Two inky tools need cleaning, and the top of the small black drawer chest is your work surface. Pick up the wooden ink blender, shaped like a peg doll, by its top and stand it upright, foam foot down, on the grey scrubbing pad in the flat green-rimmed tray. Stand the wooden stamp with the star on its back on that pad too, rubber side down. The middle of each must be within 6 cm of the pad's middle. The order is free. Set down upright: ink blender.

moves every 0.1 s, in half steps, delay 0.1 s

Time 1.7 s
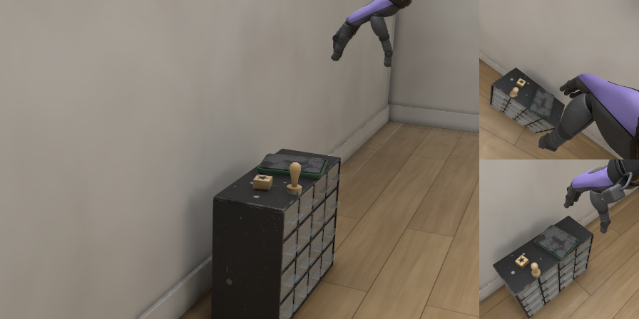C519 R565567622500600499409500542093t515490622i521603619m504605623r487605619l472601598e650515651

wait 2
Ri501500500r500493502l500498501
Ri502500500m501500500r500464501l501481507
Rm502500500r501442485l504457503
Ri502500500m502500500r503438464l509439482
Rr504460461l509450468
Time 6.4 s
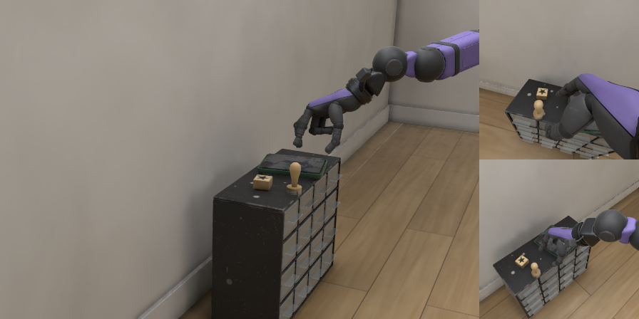C519 R541613614473587458416499554051t515517622i523582624m506583623r491531577l482532569e651559659

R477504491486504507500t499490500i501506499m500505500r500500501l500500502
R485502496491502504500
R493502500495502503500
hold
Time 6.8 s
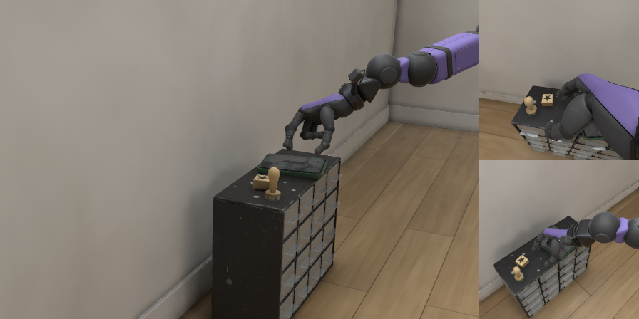C519 R536613612467581451417501556060t515511622i524586623m506586623r491531578l481532570e650558659

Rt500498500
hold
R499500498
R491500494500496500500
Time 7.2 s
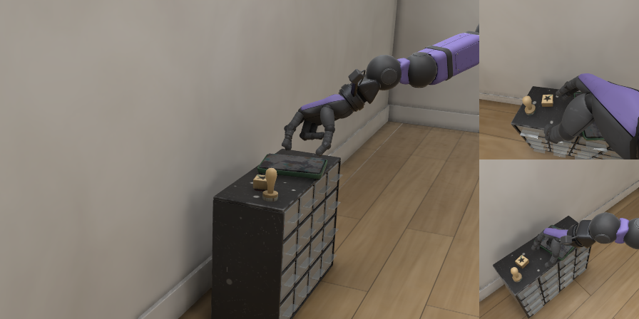C519 R536613612467581451417500556064t515508622i524587623m506587623r491531578l481532571e650558659

R479500487500492500500
R461500478498486501500
R448500470497482502500
R445500469497482502500
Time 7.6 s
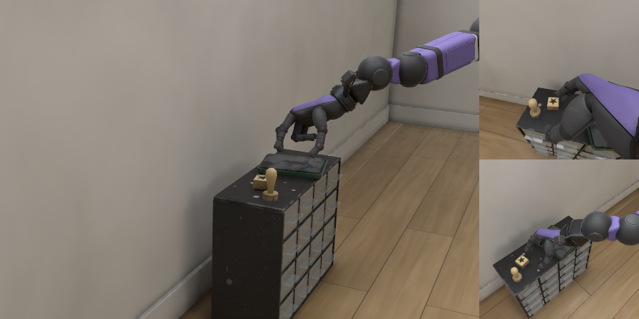C519 R528613608471580447412500548064t515508622i524587623m506587623r491531578l481532571e643557657

R453500474497484499500
R468500481497488499500
R480500489498492501500
hold
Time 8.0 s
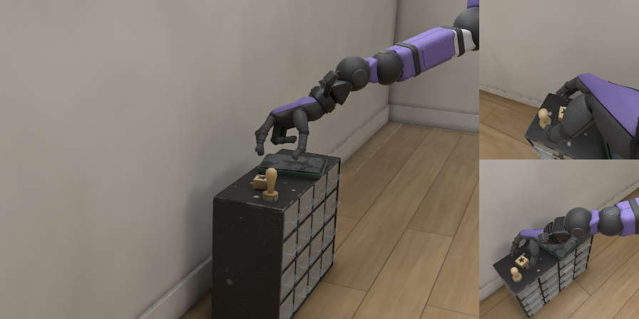C519 R521613603476579443408500540064t515508622i524587623m506587623r491531578l481532571e634554654

R499500498
hold
hold
R497512492t500507500i500490500m500492500
R493526483t500511500i500486500m500488500
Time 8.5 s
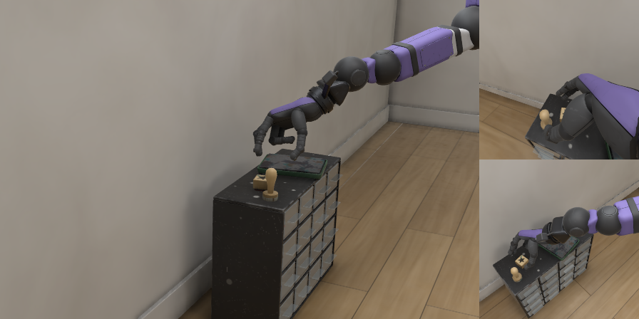C519 R520614603476579443408500540064t515508622i524587623m506587623r491531578l481532571e633553654

R489534473m500488500
R487538470t500507500i500488500m500488500
R491532477t500504500i500488500m500488500
R495520486t500504500i500490500m500488500
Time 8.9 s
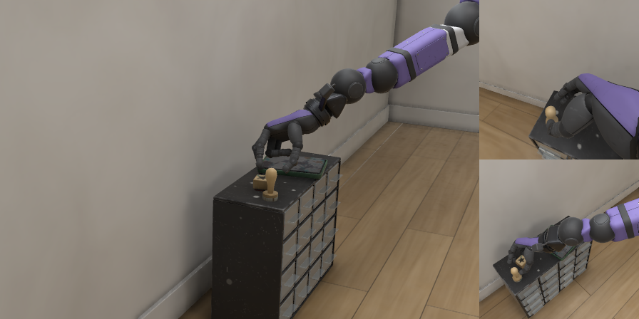C519 R518621597476579443408500539037t515519622i524570623m506572623r491531578l481532571e626549649

Rt500505500m500495500
Rt500509500m500496500
Rt500511500
Rt500503499i499497499m500496499r500500499l501500499
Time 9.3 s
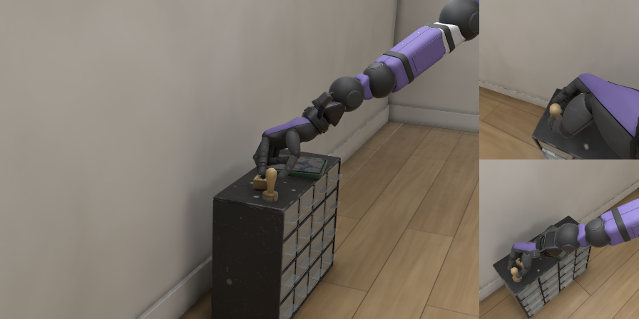C519 R518623596476579443408500540022t515526622i524563623m506563623r491531578l481532571e625548648

Rt501505498i499493499m500494499r500499496l502500497
Ri499492498m500494498l502499496
Rt501507498m500496499r500499496l502499496
Rt501508498r500499496l502499496
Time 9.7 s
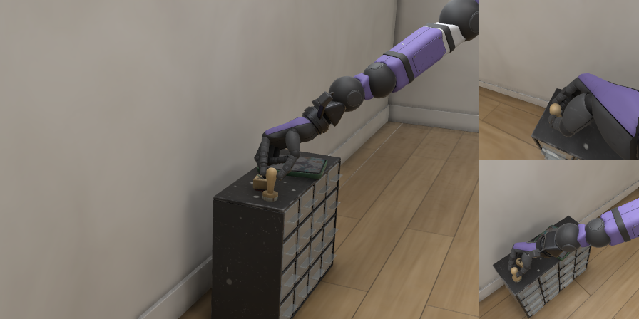C519 R518623596476579443408500540018t515527622i524560622m506559622r491530575l482531567e625548648

R500494500i499496499r500499496l502500496
R500488500r500499496l501500496
R499476498r500499496l501500497
R499466498
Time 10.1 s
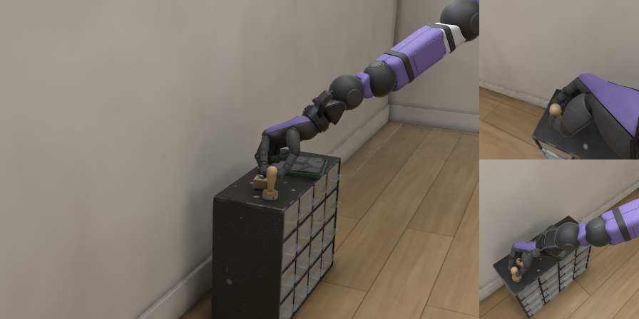C519 R518621596476579443408500540018t515527622i524560622m506560622r492529571l484531562e626549648

R499468498r500499496l500500498
R500478500
R500488500
Rr500500497l500501499
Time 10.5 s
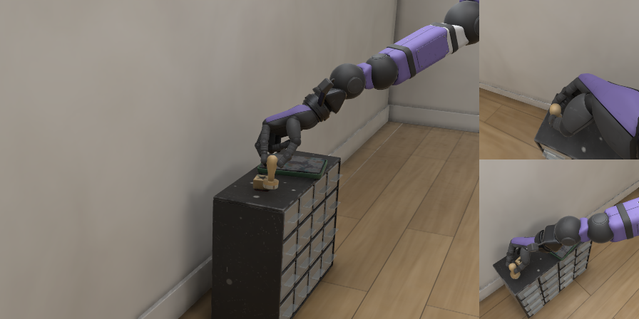C519 R518615596476579443408500540018t515527622i524560622m506560622r492528568l483530559e629551650

hold
hold
R502494511500502500500
R505488525500506500500r500501498l501500500
R510480547500512500500
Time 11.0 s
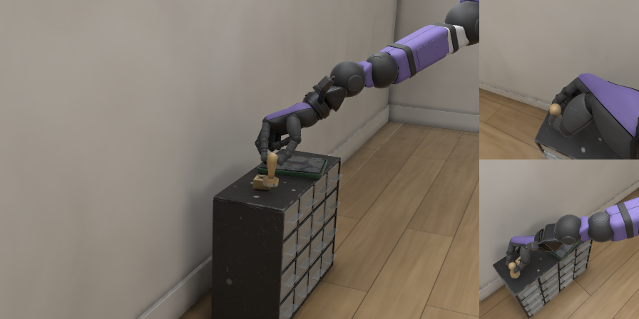C519 R518614597475579443408500540018t515527622i524560622m506560622r492528566l483531558e629551650

R512472564500516500500
R516464576500518500500
R517462585500520500500
R516470588500522500500
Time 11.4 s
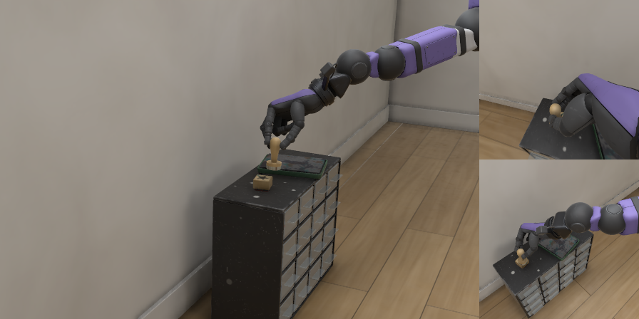C519 R520608610469579446413500550018t515527622i524560622m506560622r492529566l483531558e637555656

R516482591500522500500
R516498591500522500500
R519514591502524499500
R517522585500522500500
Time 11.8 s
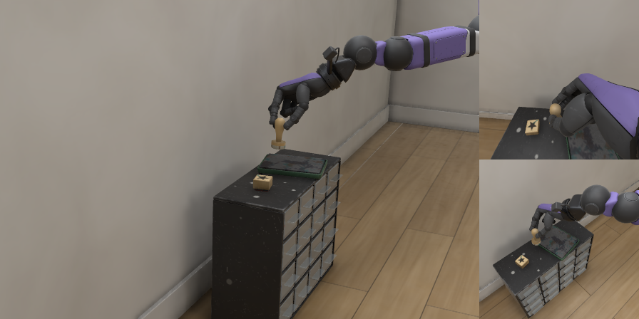C519 R524604630461579452423500563018t515527622i523560622m506560622r492529566l483531558e646558661

R516526576501520502500
R511532563501516502500
R508538543500512500500
R505540525
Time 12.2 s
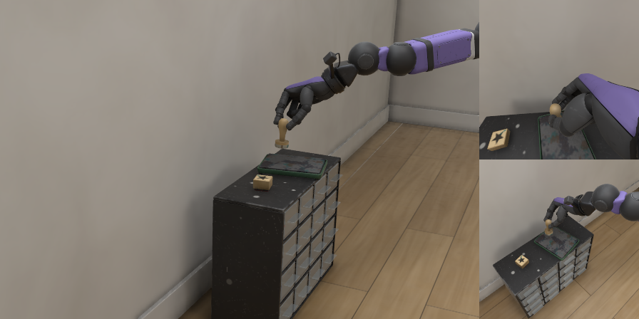C519 R527611648454579459434500575018t515527622i523560622m506560622r492529566l483531558e651559665

R502536511
R501528502500502500500
R500516500
R500508500
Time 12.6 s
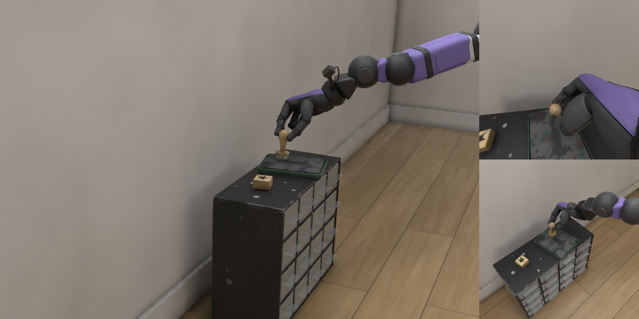C519 R528618650453579460435500576018t515527622i524560622m506560622r492529566l483531558e650559665

hold
hold
hold
Rt501506498i500497499m500498499r500500498
R500498500t500502500i500499500m500499500r500500499
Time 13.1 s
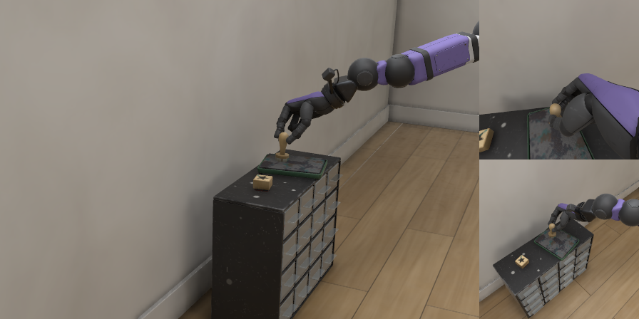C519 R528619650453579460435500576018t515527622i524560622m506560622r492529566l483531558e650559665

Rt500499500i500501500m500501500r500500501
R501498502t500498500i500502500m500502500r500500501
Rt500497500i500504500m500504500r499500500
R504496502t500496500i500504500m500505500r500500499
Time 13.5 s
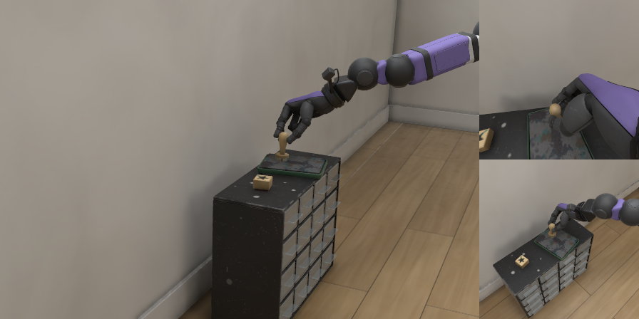C519 R528618650453579460435500576021t515525622i524562623m506561623r492529566l483531558e651559665

R506486505t500489500i500515500m500516500r500500503l500500502
R512472507500498500500t500482500i500522500m500523500r500501506l499500508
R514450503500494500500t500478500i500526499m500527500l499500506
R509432489500486500500t500485500i500518499l500500507
